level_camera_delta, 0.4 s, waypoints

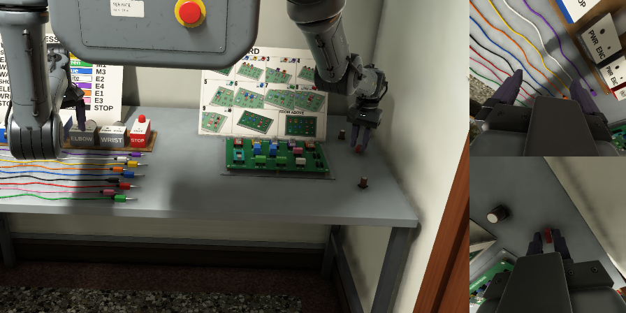R 432 667 1379, 0 100 0, 87 0 -49, 25. L -442 594 1221, 0 100 0, 76 0 65, 94. Base. Camera 696, 3 47 88, 100 -5 0

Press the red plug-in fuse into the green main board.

R501508500500500500481 L500500500 B500499500
